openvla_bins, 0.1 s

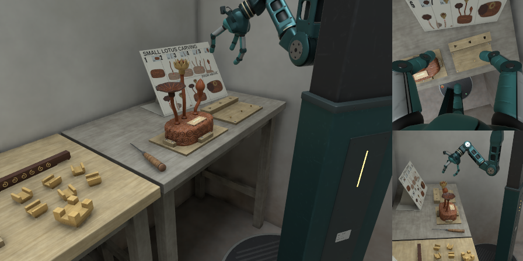R 117 -297 1035, -24 68 70, 97 12 21, 98, tips 0 -58 152, 49 28 153, -49 28 153. Base. Camera 443, -1 -91 -42

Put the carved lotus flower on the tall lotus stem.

done
